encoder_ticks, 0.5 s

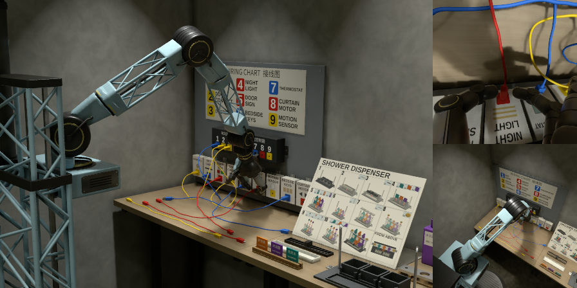R joints 32 51 25 101 -24 9 -81, 835 -120 71, 43 13 -90, 6 98 17, 26, tips 0 -25 158, 30 125 157, 0 24 160, -30 125 156. Torso joints 511. Base. Camera -885 -1632 700, 69 70 -18, 71 -71 0
2408,2632,2330,3193,1780,2156,1125,26,0,-25,158,30,125,157,0,24,160,-30,125,156,511,0,0,2048

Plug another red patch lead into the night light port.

2424,2636,2347,3198,1769,2160,1106,23,0,-24,158,30,125,156,0,23,160,-30,124,158,511,0,0,2048
